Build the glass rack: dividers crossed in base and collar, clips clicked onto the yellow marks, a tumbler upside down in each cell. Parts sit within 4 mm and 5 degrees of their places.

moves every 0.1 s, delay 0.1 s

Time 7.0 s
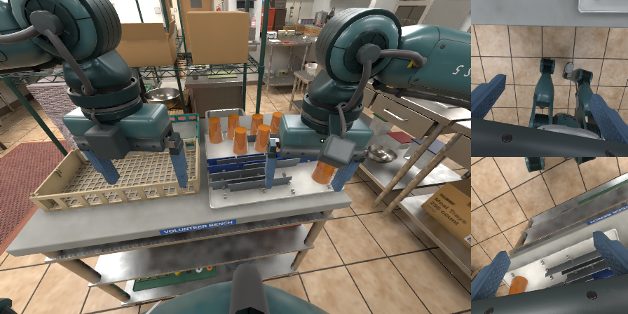C540 R531564303500600499400500505110e604521290 L465558301500600501600500495110e391514286 E503540

hold
B501502502
B503506506
B506511512
B509516518
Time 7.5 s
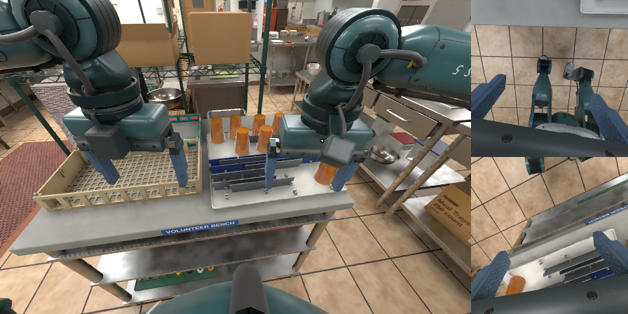C540 R531564303500600499400500505110e604521289 L465558301500600501600500495110e392514286 E503540

B512521523
B515527528
B517530533
B518533536
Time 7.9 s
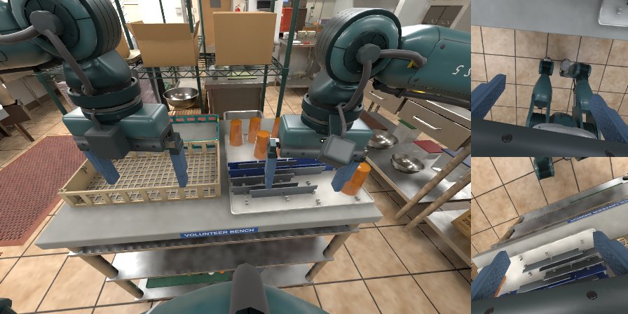C540 R531564303500600499400500505110e606521288 L465558301500600501600500495110e393514286 E503540

B518535538
B519537539
B519537539
B519536539
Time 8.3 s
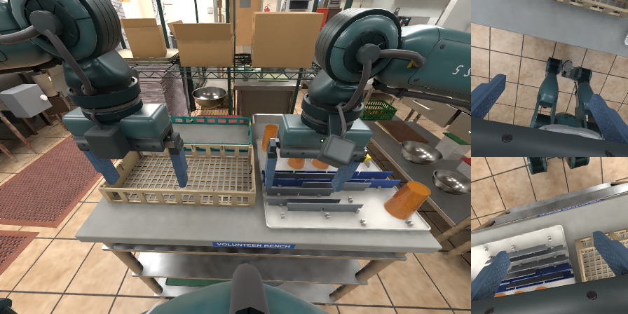C540 R531564303500600499400500505110e607521287 L465558301500600501600500495110e394514286 E503540

B519534538
B517532535
B516530532
B514525527
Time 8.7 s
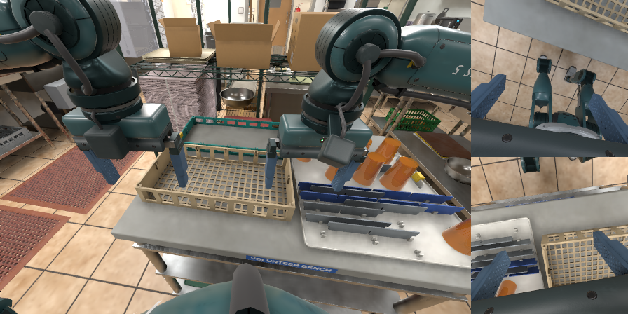C540 R531564303500600499400500505110e606521287 L465558301500600501600500495110e393514286 E503540

B511520522
B508516517
B506511512
hold
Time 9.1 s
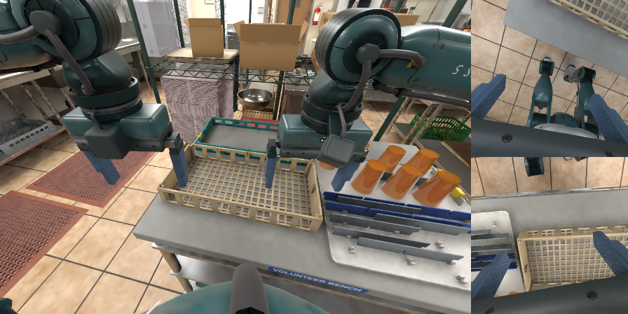C540 R531564303501600499400501505110e605521289 L465558301500600501600500495110e392514286 E503540

hold
hold
hold
hold
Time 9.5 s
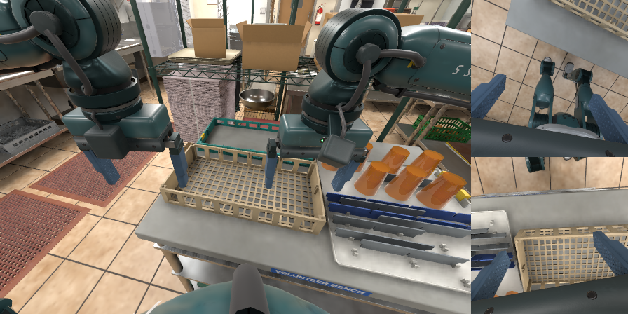C540 R531564303500600499400500505110e603521290 L465558301500600501600500495110e391514286 E503540

hold
hold
R508501501500503500460 L494501502
R516503503500506500460 L485503504
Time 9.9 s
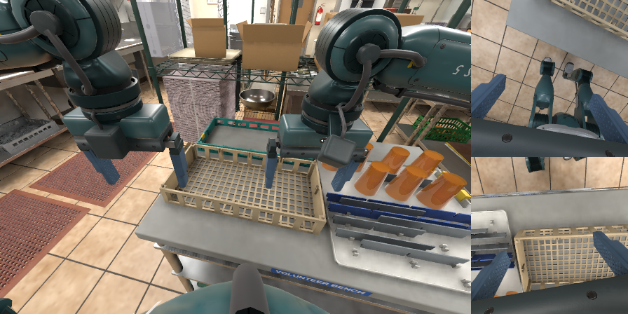C540 R532564303500600499400500506110e604521290 L465558301500600501600500495110e391514286 E503540

R527505504500509500460 L475504507
R537506505500513500460 L466505510
R546507506500516500460 L459507512
R551508507500518500460 L453508513
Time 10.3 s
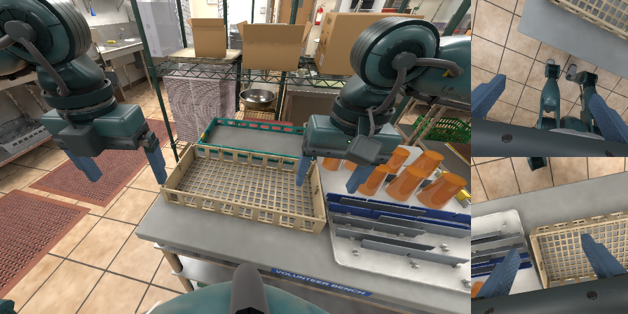C540 R545567305500600499402500522076e613525283 L452560305500600501600500495110e384520280 E503540

R553508507500519500460e530511461 L450508514e478517468
R553508506500519499460e526509461 L450508514
R554508506500519499467 L450508514
R554509505500519500500 L450508515
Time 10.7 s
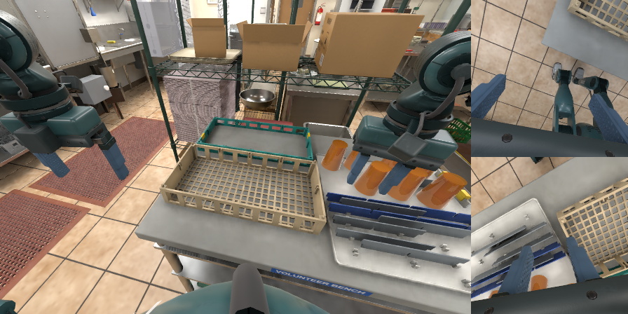C540 R568570308500600499413500549040e626530267 L431563311501600501600499495110e374528266 E503540

R554509505500519500500 L450508515
R554509504500519499500 L451507514
R553508503500518499500 L456506513
R553508503500518499500 L463506511
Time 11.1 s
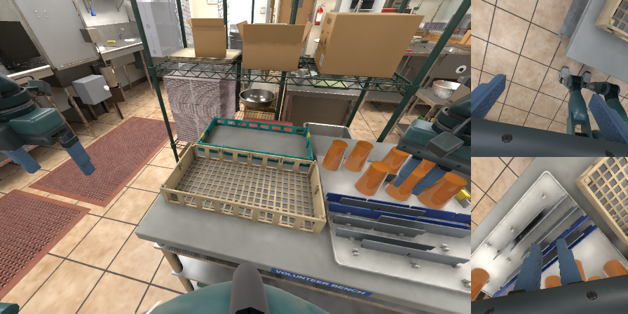C540 R591574310499600499430500571020e633535251 L409566317501600501600499495110e370534256 E503540

R555508503500519499500 L472504509
R554509502500519500500 L482503506
R554509502501519500500 L491501503
R554508502501519499500
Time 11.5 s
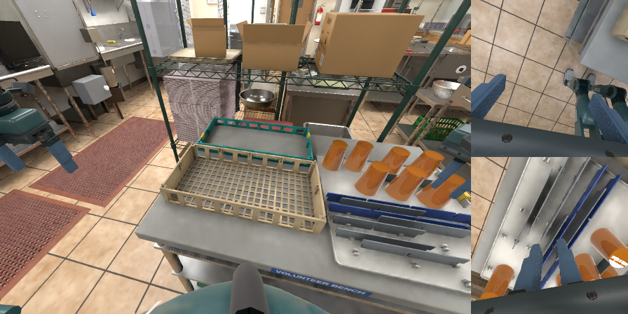C540 R615578311499600499453500588020e635538241 L398568320501600501600499494110e369536253 E503540

R554508502500519499500
R553509502500519500500
R553509502500519500500
R552508502500518499500
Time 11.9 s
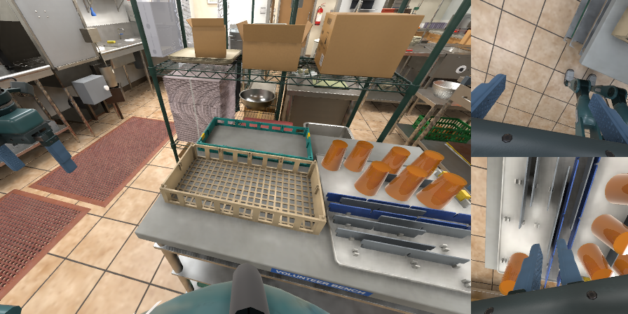C540 R639582311499600499481500598020e636539238 L398568321500600501600500495110e369536253 E503540

R550511502501518499500
R545515503501518499500e498498510
R538519502500518499500e497498512
R530521503500515499500e497501512
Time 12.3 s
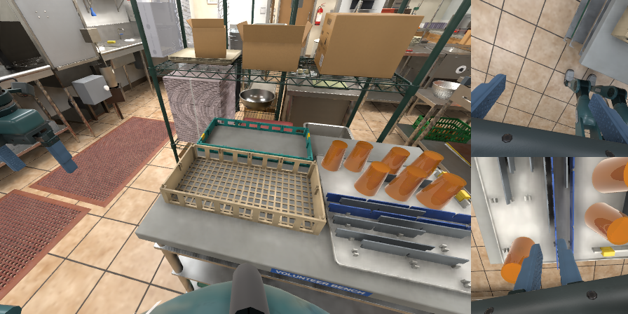C540 R660588312500600500508500600020e635540241 L398569321500600501600500495110e369536253 E503540

R524527502500510499500e498504512
R520532502e498505511
R515536501e498506510
R509537501501500500500e499507509
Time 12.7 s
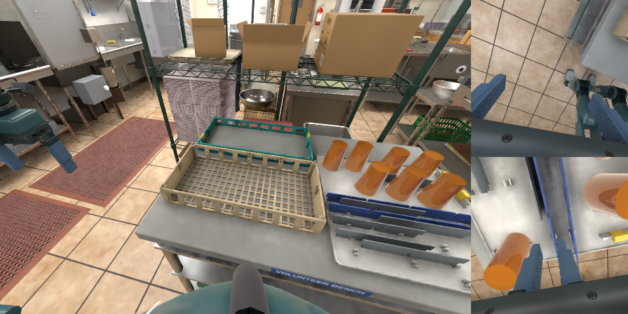C540 R670600313500600499521501598020e634541246 L398568321500600501600500495110e369536253 E503540

R504531501
R501521501
R500510500
hold
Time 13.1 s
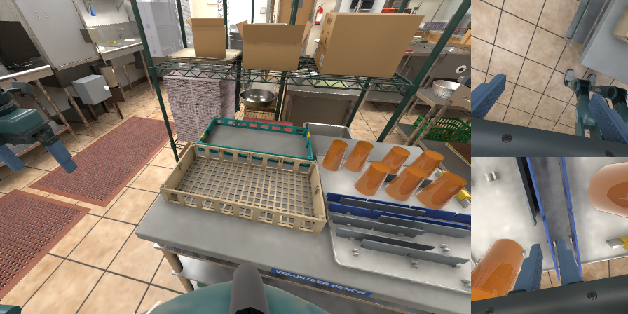C540 R672612313500600500521500598020e634543249 L398568321500600501600500495110e369536253 E503540

hold
R500504500
R500510500
R499516500
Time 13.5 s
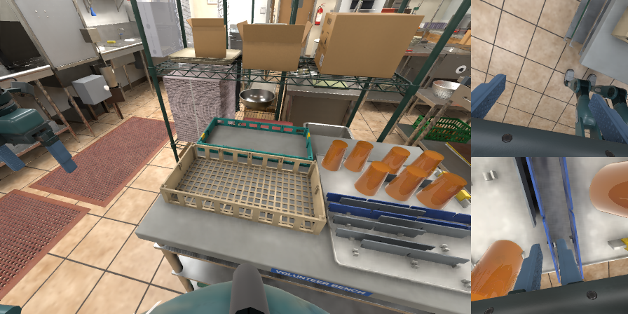C540 R672613313500600500521500598020e634544249 L398568321500600501600500495110e369536253 E503540

R499518500
R500518500
R500517501
R500515500
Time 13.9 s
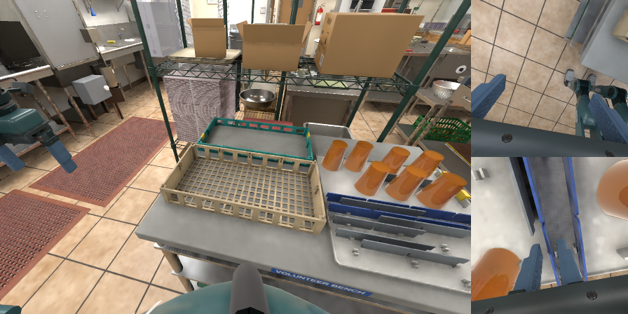C540 R672621313500600500521500598020e633546251 L398568321500600501600500495110e369536253 E503540

R500512499
R500506500
hold
hold
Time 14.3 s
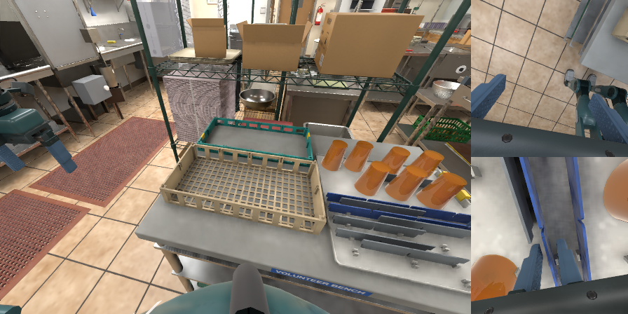C540 R672625313500600500521500598020e633548252 L398568321500600501600500495110e369536253 E503540

R500500500500500500480
hold
hold
hold
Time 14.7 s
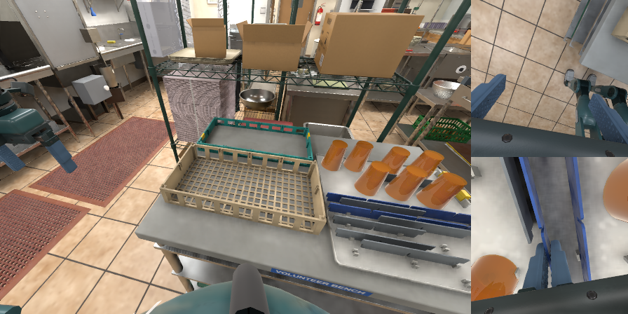C540 R672625312500600500521500598003e633548252 L398568321500600501600500495110e369536253 E503540

hold
hold
R499492501
R499483501
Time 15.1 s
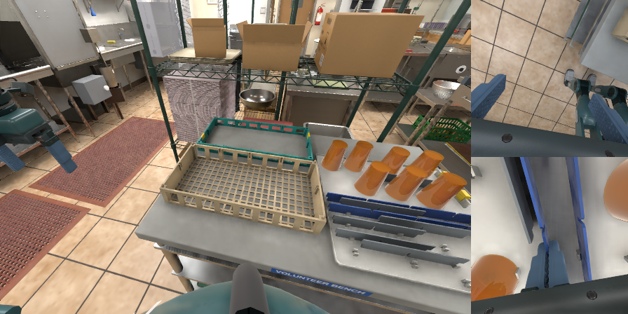C540 R672625312500600500521500598002e633548252 L398568321500600501600500495110e369536253 E503540

R500471501
R499461500
R494453501
R487450503
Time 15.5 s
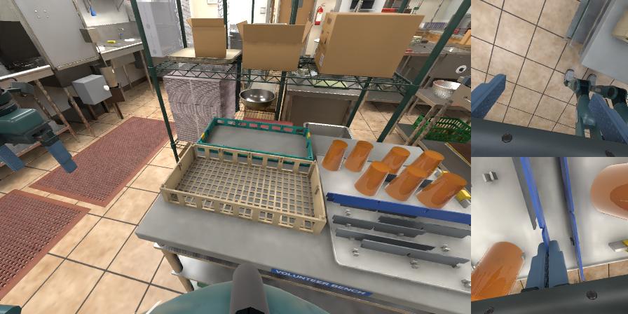C540 R671611313500600500521500598002e634544249 L398568321500600501600500495110e369536253 E503540

R477456506
R468467509
R458478513
R450488514
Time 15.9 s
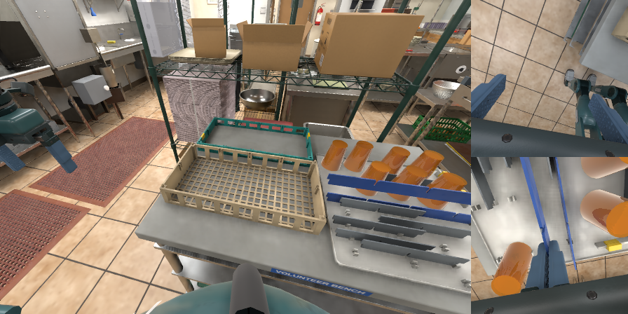C540 R659593316501600500521500598002e635540245 L398568321500600501600500495110e369536253 E503540

R448497515
R447502516e498497509
R446504516500501501500e497497512
R445504516e495498515
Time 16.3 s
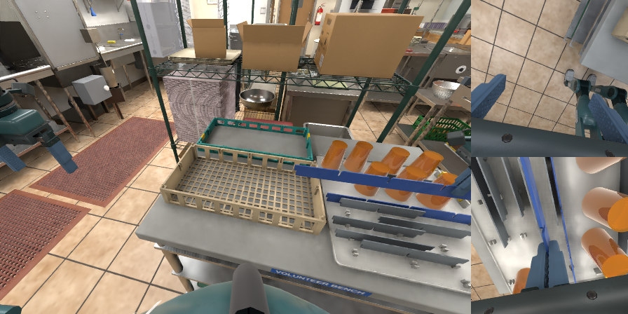C540 R637593323501600500521500598002e634541247 L398569321500600501600500495110e369536253 E503540

R446504516e495500518
R447502516e493499522
R447503515e491497525
R446504515
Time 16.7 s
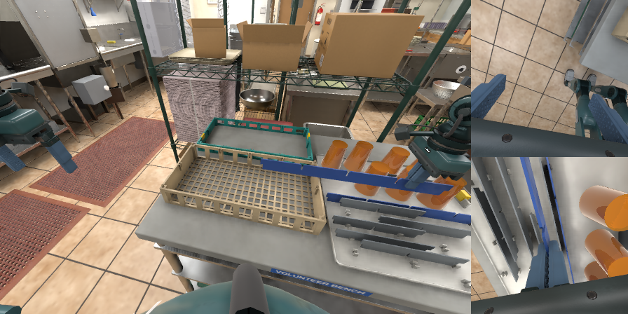C540 R613594329501600500522500598002e632539255 L398568321500600501600500495110e369536253 E503540

R447503516
R446503516
R446503516
R447504515
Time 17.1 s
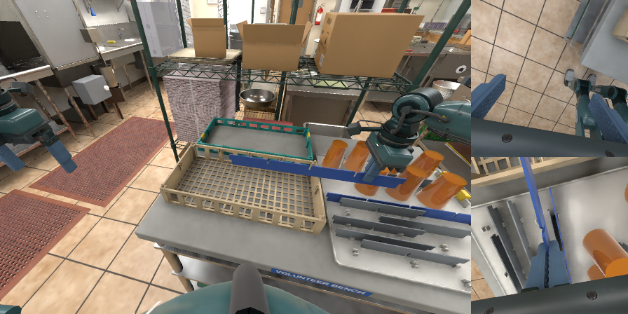C540 R590595336501600500522500598002e626538268 L398568321500600501600500495110e369536253 E503540

R447504515
R448503515500501501500
R447504515
R448505515e468500530
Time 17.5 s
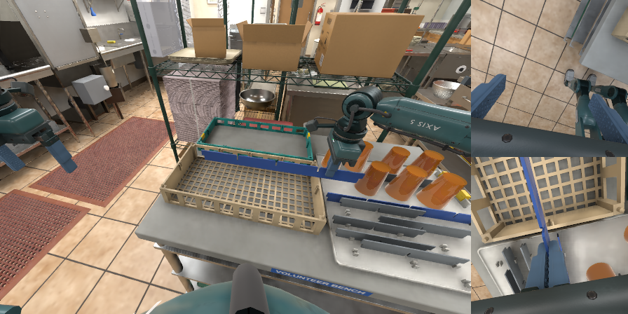C540 R566597342501600499523501597002e615539283 L398568321500600501600500495110e369536253 E503540

R454507514e469501526
R460510512e471501521
R474512507e482506513
R487511504e491506506
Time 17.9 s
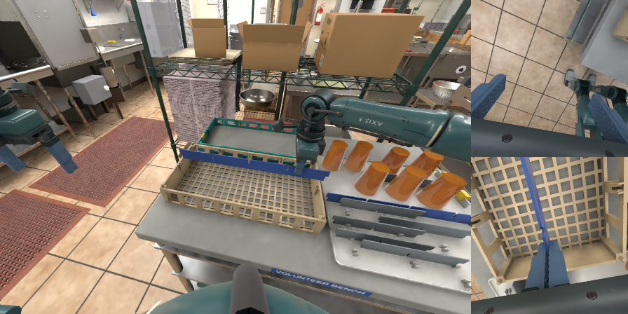C540 R547601348501600499523500597002e601539295 L398568320500600501600500495110e369536253 E503540

R495507502 L500499500
hold
hold
hold
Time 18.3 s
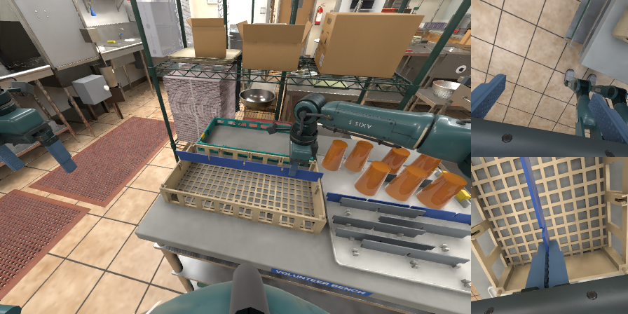C540 R545603349500600500523500597002e598541297 L398568321500600501600500494110e369536253 E503540

hold
hold
R501504499
R501509498
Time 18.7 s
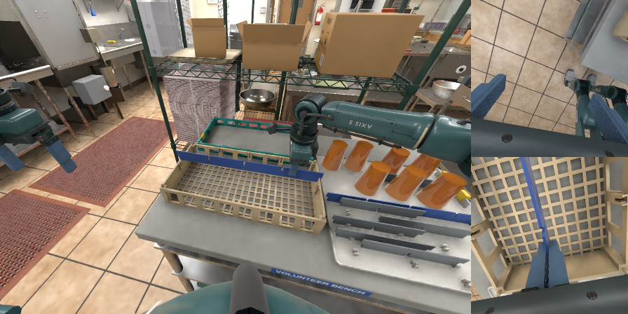C540 R545603349500600500523500597002e599541297 L398568321500600501600500495110e369536253 E503540

R501512498
R500512499
R500512500500500500500
R500511500
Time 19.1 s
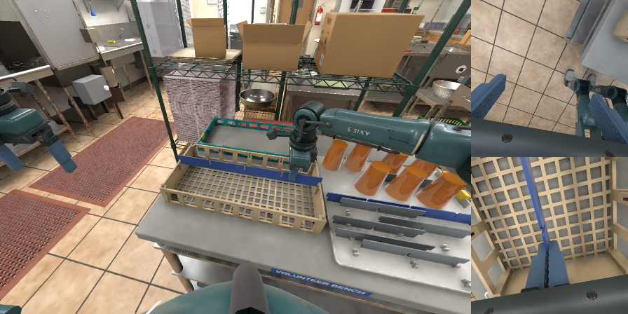C540 R546609348500600500523500597002e599543296 L398568321500600501600500495110e369536253 E503540

R500506500
hold
hold
R499501500
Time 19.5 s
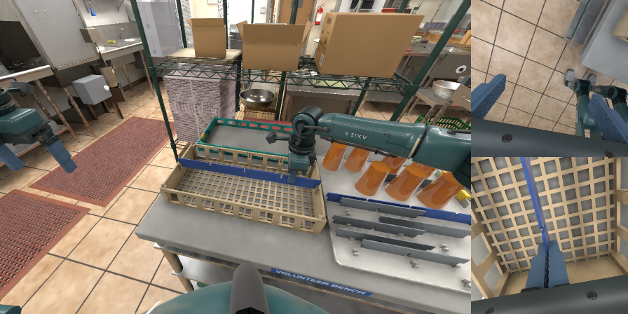C540 R546611348501600499523500597002e599545296 L398568321500600501600500495110e369536253 E503540

R499504501
R500507501
R500508500
R500509500
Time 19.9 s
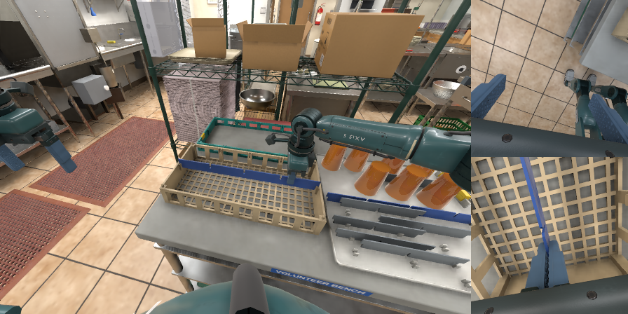C540 R546613348501600499523500597002e598546297 L398568321500600501600500495110e369536253 E503540

R500510500
R500510500
R500508500
R500505500
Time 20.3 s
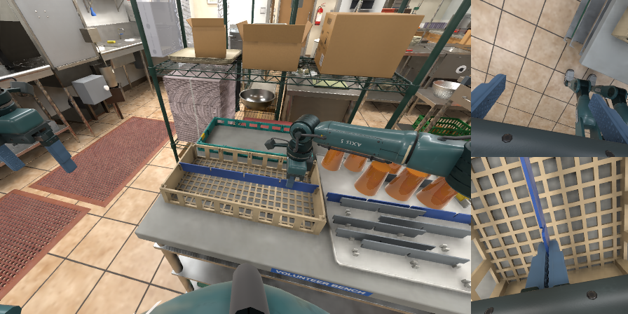C540 R546617348501600499523500597002e598548297 L398568321500600501600500495110e369536253 E503540

hold
hold
R500502500499500500513
hold
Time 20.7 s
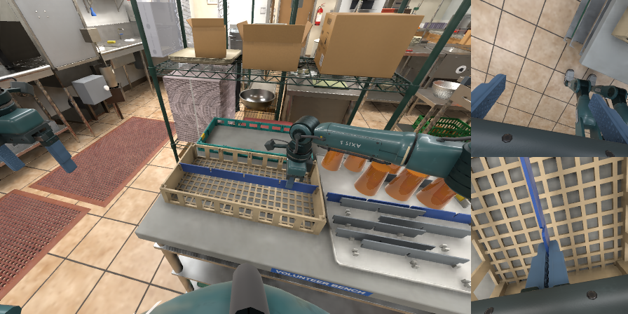C540 R545618348500600500523500597002e598548297 L398568321500600501600500495110e369536253 E503540

R500501500
hold
R500495500
R500488500
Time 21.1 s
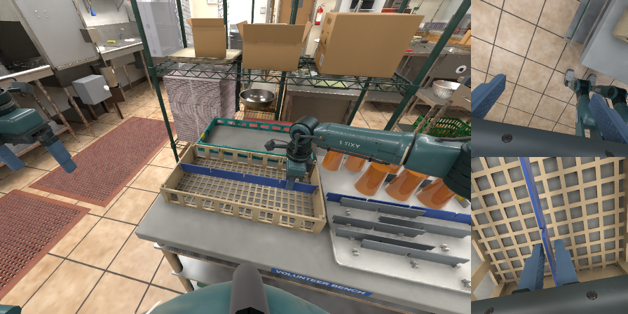C540 R545618348500600499523501597015e597548297 L398568321500600501600500495110e369536253 E503540

R501477499
R502467498
R505459494
R511456488
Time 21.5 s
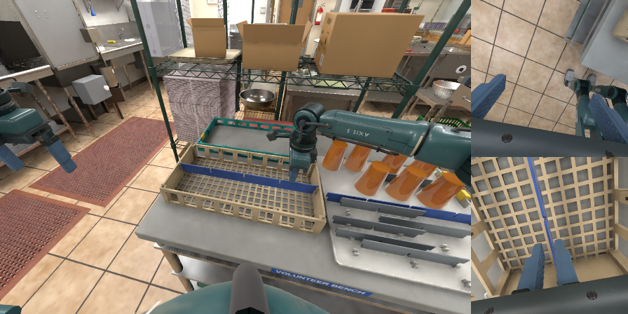C540 R546607347500600499523501597015e599544296 L398568321500600501600500495110e369536253 E503540

R518460480500500500505
R525471472
R531483466500499500500
R536493462
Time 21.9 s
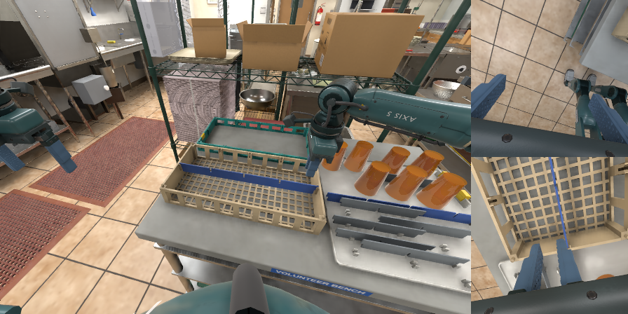C540 R555591338500600500522500597020e609537289 L398568321500600501600500495110e369536253 E503540

R537502460500499500500
R538509459e534503454
R536517462500499500500e528505455
R531526467
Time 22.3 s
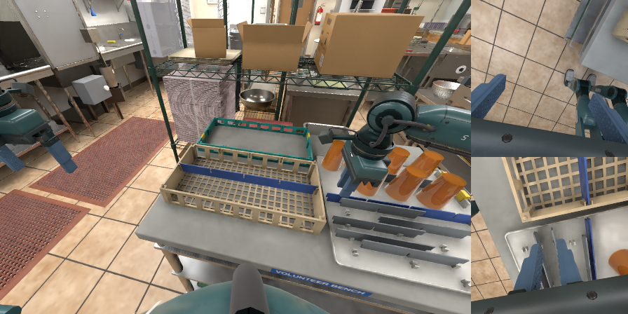C540 R571593320500600501521499598020e624538271 L398569321500600501600500495110e369536253 E503540

R524533475
R516537483
R508534490
R503526496
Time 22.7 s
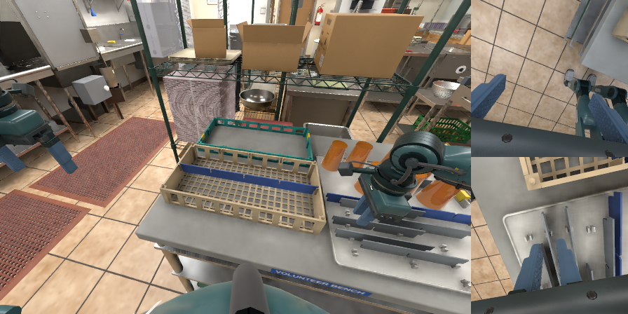C540 R580608310500600500521500598020e631542257 L398569321500600501600500495110e369536253 E503540

R501516500
hold
R500501500
hold
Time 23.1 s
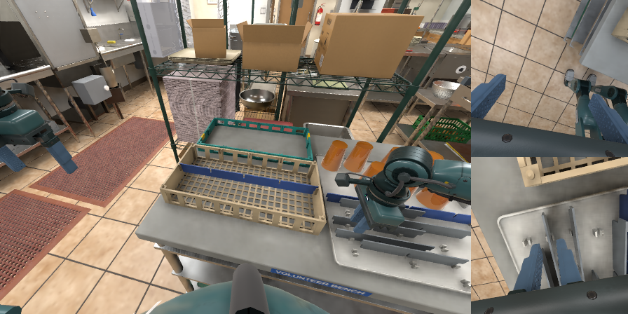C540 R581613310500600500521500598020e631544256 L398569321500600501600500495110e369536253 E503540

hold
R500507500
R501514499
R501519499
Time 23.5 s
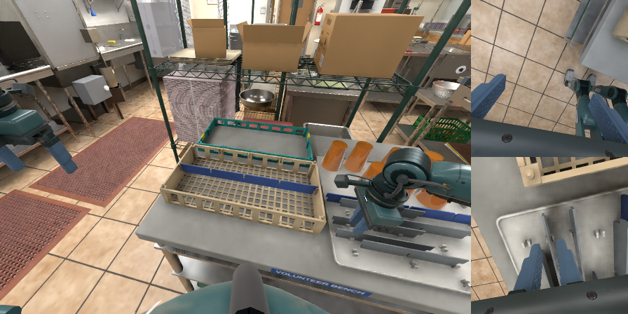C540 R581615310500600500521500598020e631545257 L398569321500600501600500495110e369536253 E503540

R500520500
R499519500
R500516500
R500509500
